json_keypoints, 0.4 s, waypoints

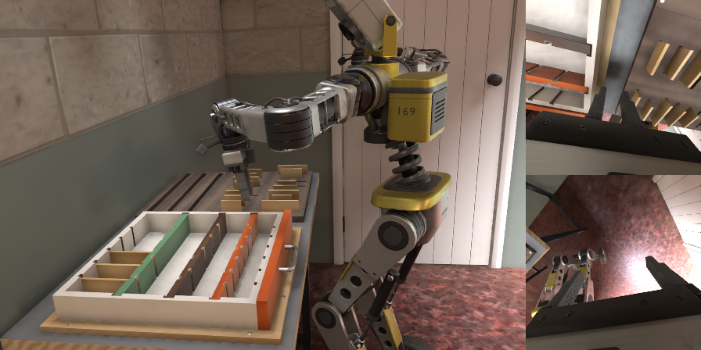R 270 -395 210, 0 0 -100, 0 -100 0, 110. L 239 374 78, -15 -6 -99, 43 -90 -1, 26. Base. Camera -431 1212 455, 57 -77 -30, -82 -58 -6
{"right": {"points": [269.7, -395.1, 330.4, 269.8, -330.0, 210.4, 269.6, -460.0, 210.4]}, "left": {"points": [256.9, 381.4, 196.6, 249.0, 353.4, 77.9, 229.1, 394.7, 78.3]}, "base": [0.0, 0.0, 0.000]}

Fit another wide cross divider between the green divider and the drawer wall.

{"right": {"points": [269.8, -395.1, 330.5, 269.9, -330.0, 210.5, 269.8, -460.0, 210.4]}, "left": {"points": [244.3, 304.1, 172.8, 229.3, 271.5, 56.0, 209.4, 312.9, 56.0]}}
